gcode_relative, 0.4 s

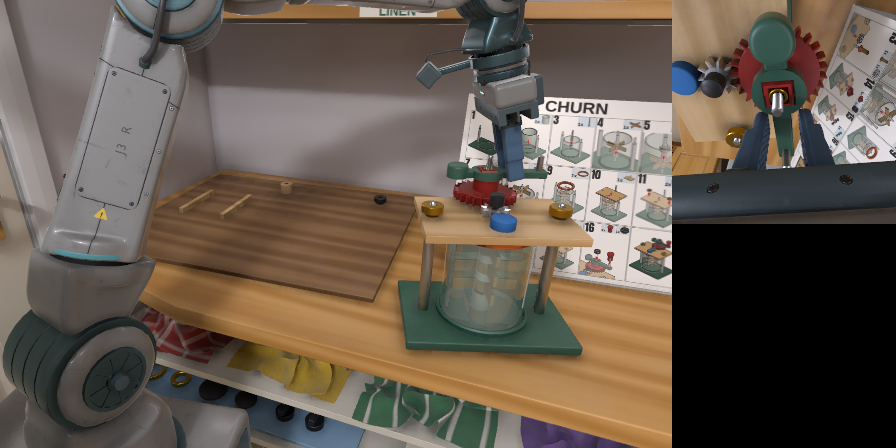R 358 -454 206, 3 -25 -97, 99 15 -1, 26. Base. Camera -259 -333 390, 89 17 -42, 19 -98 0

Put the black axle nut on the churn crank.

G91 G1 X17.5 Y35.2 Z47.3 A1.4 B0.2 C-1.7 S36.9
